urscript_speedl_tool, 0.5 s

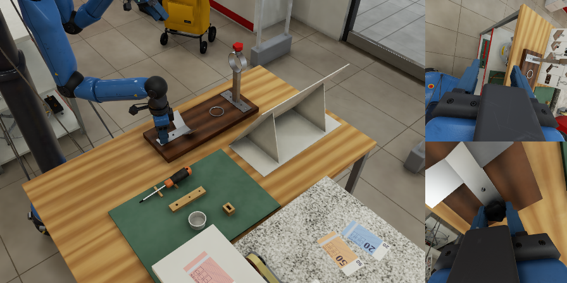R -191 1019 1013, 0 100 0, 26 1 -97, 37. L -221 811 1501, 58 82 0, 59 -42 -69, 62. Base. Camera 1073, -1 72 69, 100 1 0

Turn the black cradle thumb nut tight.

speedl(in_tool([-0.001, -0.002, 0.000, -0.01, 0.01, 2.14]), a=5) # right
rq_move(181) # right
speedl(in_tool([0.000, 0.000, 0.000, 0.00, 0.00, 0.00]), a=5) # left
rq_move(87) # left
set_base([0.000, 0.000, 0.000])
